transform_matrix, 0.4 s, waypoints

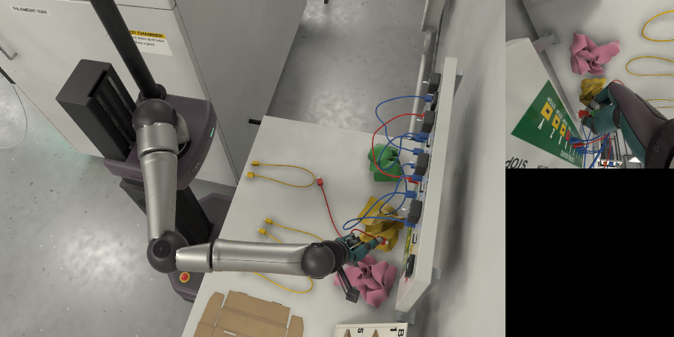R 675 -103 193, 67 72 -18, -23 -3 -97, 0, tips 17 35 124, 17 56 126, 6 45 63, -10 43 56, -22 41 51. Base. Camera 635 -531 1276, -27 45 -85, 94 30 -14
matrix: 0.708 -0.233 0.667 0.675 -0.691 -0.030 0.722 -0.103 -0.148 -0.972 -0.182 0.193; gripper: 0.000; thumb: 0.017 0.035 0.124; index: 0.017 0.056 0.126; middle: 0.006 0.045 0.063; ring: -0.010 0.043 0.056; little: -0.022 0.041 0.051
base: 0.000 0.000 0.000

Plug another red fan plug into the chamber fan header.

matrix: 0.709 -0.172 0.684 0.702 -0.680 0.089 0.728 -0.013 -0.186 -0.981 -0.054 0.203; thumb: 0.017 0.057 0.115; index: 0.020 0.033 0.116; little: -0.022 0.042 0.051
